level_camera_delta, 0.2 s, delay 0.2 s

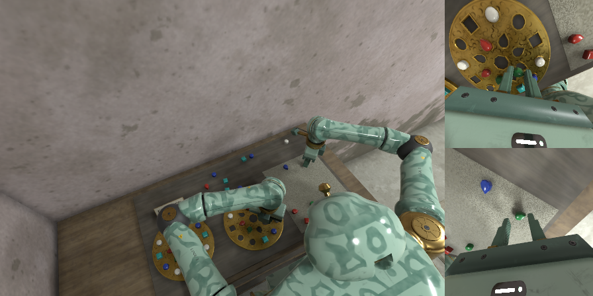R 303 875 567, -1 100 0, 42 0 91, 37. L 99 862 316, 0 100 0, 93 1 -37, 24. Base. Camera 928, -5 80 60, 100 6 0

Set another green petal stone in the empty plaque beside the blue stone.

R503501504500501500500 L506500498499498500476 B500500500
